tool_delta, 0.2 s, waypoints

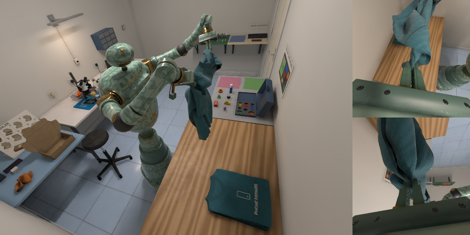R 21 414 689, 47 68 57, -87 23 44, 8. L 159 417 1056, 0 69 -72, -94 25 25, 4. Base. Camera 1884, -9 67 74, 99 14 0

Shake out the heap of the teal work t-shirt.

R514495514500500501497 L487495514500501499497 B498500500
